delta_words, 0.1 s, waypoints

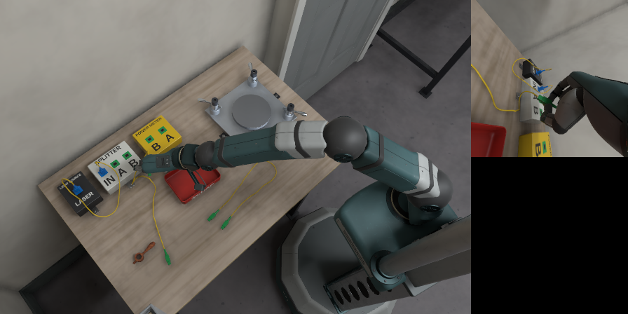R -195 1098 473, -40 86 33, -91 -33 -24, 0, tips 17 36 106, 19 56 107, 6 45 62. Base. Camera 1199, 6 91 42, 100 -6 0

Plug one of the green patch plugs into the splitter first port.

R right 44 down 15 near 4 tipnear 20 cw 14 tipright 5t503517490i503485491m500500500 B500500500
